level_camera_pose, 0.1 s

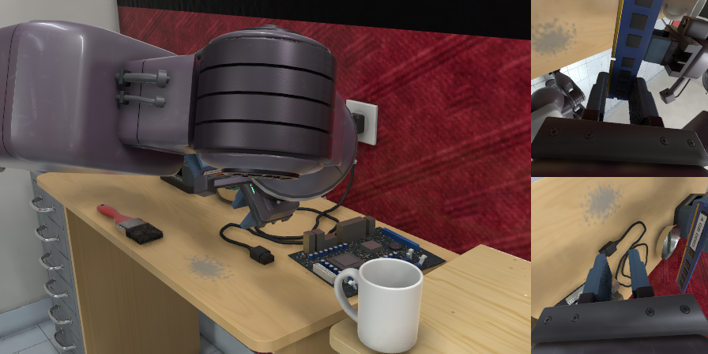R -31 355 835, -36 71 60, -37 -70 61, 25. L -100 304 902, 36 71 -61, 36 -70 -61, 29. Camera 488, -1 34 94, 100 2 0
R492589459464571560463430561025 L475576475536571439536430439029

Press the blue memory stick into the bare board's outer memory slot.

L475576475536571439536430439024
